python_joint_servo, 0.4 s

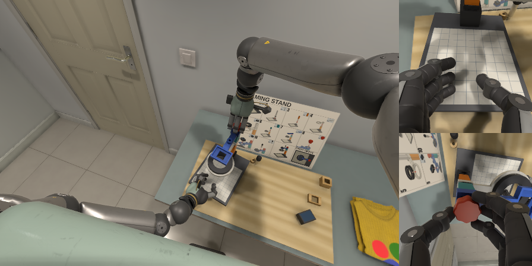R joints 93 -1 -114 56 -72 16 -25, 619 -10 1055, -1 0 -100, -100 10 1, 33, tips 0 -23 144, 23 18 146, 0 29 146, -23 14 144. L joints 15 32 -87 90 40 -28 130, 451 60 817, 77 -29 -56, -36 -93 -1, 30, tips 0 25 144, 23 -23 147, 0 -23 147, -23 -22 146. Torso joints 916. Base. Camera 125 19 1634, 58 15 -80, 25 -97 0
right.servo_j([1.631, -0.023, -1.984, 0.975, -1.260, 0.285, -0.443])
right.gripper.move(0.033)
right.move_thumb(0.000, -0.023, 0.144)
right.move_index(0.023, 0.018, 0.146)
right.move_middle(0.000, 0.029, 0.146)
right.move_ring(-0.023, 0.014, 0.144)
left.servo_j([0.255, 0.567, -1.514, 1.571, 0.698, -0.486, 2.272])
left.gripper.move(0.030)
left.move_thumb(0.000, 0.025, 0.144)
left.move_index(0.023, -0.023, 0.147)
left.move_middle(0.000, -0.023, 0.147)
left.move_ring(-0.023, -0.022, 0.146)
torso.move(0.916)
base.move(0.000, 0.000, 0.000)

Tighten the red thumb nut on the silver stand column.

right.servo_j([1.614, 0.028, -1.907, 1.031, -1.272, 0.221, 0.454])
right.gripper.move(0.018)
right.move_thumb(0.000, -0.010, 0.141)
right.move_index(0.023, 0.016, 0.145)
right.move_middle(0.000, 0.021, 0.145)
left.servo_j([0.255, 0.572, -1.513, 1.563, 0.679, -0.477, 2.293])
left.move_thumb(0.000, 0.026, 0.145)
left.move_ring(-0.023, -0.033, 0.150)
torso.move(0.910)
